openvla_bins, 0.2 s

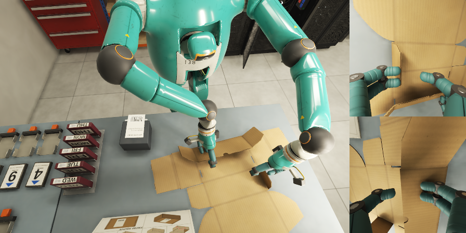R 132 169 692, 13 80 58, -23 -55 80, 45, tips 0 -31 129, 12 31 130, -12 30 130. L 319 206 627, -23 61 76, -94 6 -33, 35, tips 0 32 129, 12 -21 125, -12 -20 125. Base. Camera 717, -3 -53 -85

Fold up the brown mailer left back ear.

128 128 128 128 128 128 108 128 128 128 128 128 128 128 128 128 110 138 136 122 133 125 75 128 128 128 128 126 129 128 127 129 128 128 128
